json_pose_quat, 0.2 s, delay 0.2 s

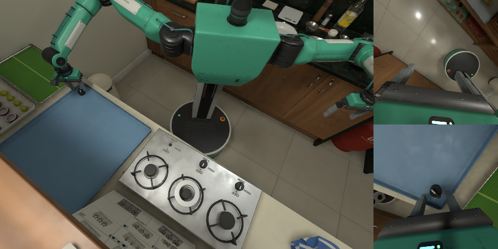R 144 -772 52, 0 0 -100, 12 -99 0, 50. L 312 504 245, 0 0 -100, 0 -100 0, 110. Base. Camera 726 -186 833, -46 4 -89, -6 100 7
{"right": {"position": [0.144, -0.772, 0.052], "rotation": [0.000, -0.998, -0.059, 0.000], "gripper": 0.050}, "left": {"position": [0.312, 0.504, 0.245], "rotation": [0.001, -1.000, 0.000, 0.001], "gripper": 0.110}, "base": [0.000, 0.000, 0.000]}

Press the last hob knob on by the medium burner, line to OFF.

{"right": {"position": [0.145, -0.772, 0.024], "rotation": [-0.001, -0.998, -0.059, 0.000]}, "left": {"position": [0.312, 0.503, 0.246], "rotation": [0.000, -1.000, 0.000, 0.001]}}
